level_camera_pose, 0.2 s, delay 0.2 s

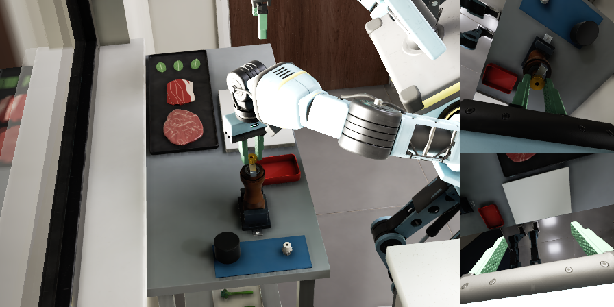R 30 917 1599, -1 100 -1, -10 0 100, 110. L -4 1048 1224, 0 100 0, -92 0 -38, 24. Camera 1235, -3 65 76, 100 5 0
R507729650499600499490500600110 L499762556500600500408500462024

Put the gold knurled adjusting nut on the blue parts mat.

L499759556500600500400500502000
